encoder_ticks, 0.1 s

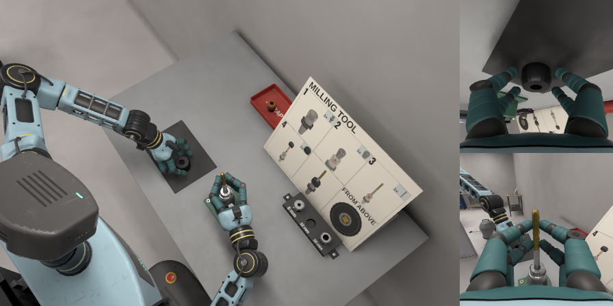R joints -16 5 -12 126 -103 53 -156, 406 16 212, 43 91 0, 91 -43 0, 7, tips 18 -12 131, 19 11 131, -19 11 131, -19 -11 131. L joints 82 76 -119 122 -111 33 85, 396 221 28, 26 -39 -88, 82 57 0, 54, tips 18 35 131, 19 -35 131, -19 -35 131, -19 35 131. Torso joints 781. Base. Camera 169 -318 1189, 28 35 -89, 74 -67 -4
1869,2109,1906,3478,876,2654,272,7,18,-12,131,19,11,131,-19,11,131,-19,-11,131,2977,2910,698,3433,788,2423,3020,54,18,35,131,19,-35,131,-19,-35,131,-19,35,131,781,0,0,2048

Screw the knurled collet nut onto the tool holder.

1855,2106,1909,3438,910,2648,207,0,19,-5,128,19,-1,125,-20,-1,126,-19,1,125,2975,2909,696,3432,784,2420,3022,56,18,37,131,19,-37,131,-19,-37,131,-19,37,131,781,0,0,2048
